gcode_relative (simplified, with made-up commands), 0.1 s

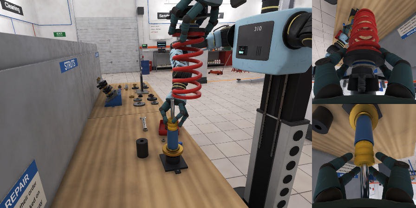R 495 46 965, 39 47 -79, -77 64 1, 50, tips 18 -32 130, 19 34 131, -19 17 127, -19 -17 127. L 500 219 1291, 25 -47 -85, 88 48 -1, 66, tips 20 38 130, 19 -44 131, -19 -43 131, -19 43 131. Base. Camera 696 687 1264, -20 -93 -31, -97 22 -3

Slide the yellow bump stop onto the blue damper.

T1 G91 G1 X0.0 Y0.0 Z0.0 A0.0 B0.0 C0.0 S52.5
T1 M100 (thumb) 0.0 2.6 0.2
T1 M100 (index) 0.0 -3.5 0.0
T1 M100 (middle) 0.0 1.7 0.5
T1 M100 (ring) 0.0 -1.7 0.5
T2 G91 G1 X0.0 Y0.0 Z0.0 A0.0 B0.0 C0.0 S50.9
